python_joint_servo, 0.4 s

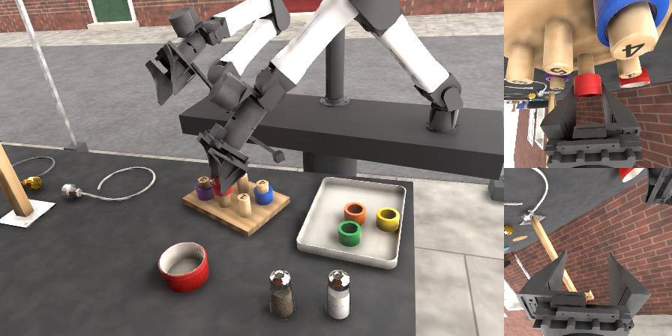R joints -19 -64 164 7 75 26, 314 -318 226, 96 -4 -29, 18 85 49, 75. L joints 51 42 91 2 101 11, 428 -121 74, 59 -42 -69, 58 82 0, 44. Camera 1015 316 544, -74 -44 -51, -46 88 -10
right.servo_j([-0.324, -1.111, 2.860, 0.123, 1.303, 0.456])
right.gripper.move(0.075)
left.servo_j([0.898, 0.729, 1.585, 0.039, 1.771, 0.200])
left.gripper.move(0.044)

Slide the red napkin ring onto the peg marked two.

left.servo_j([0.899, 0.760, 1.601, -0.003, 1.772, 0.201])
left.gripper.move(0.034)
